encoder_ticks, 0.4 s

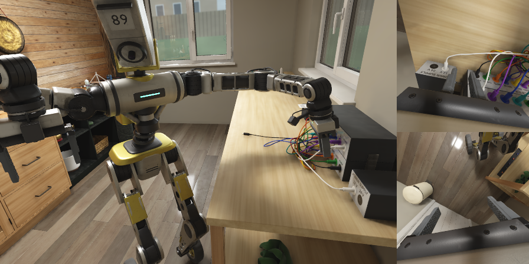R joints -6 108 26 121 -64 97 -142, 314 -343 260, 0 0 -100, 0 100 0, 110. L joints 88 55 -85 77 76 -88 66, 548 401 137, 17 16 -97, -70 72 0, 28. Torso joints 353. Base. Camera 881 -295 507, -78 49 -38, 56 83 -6
1983,3275,2345,3425,1316,3153,429,110,3051,2672,1085,2919,2909,1051,2795,28,353,0,0,2048

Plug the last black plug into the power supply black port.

1983,3275,2345,3425,1316,3153,429,110,3073,2903,1104,3119,3053,961,2762,28,353,0,0,2048
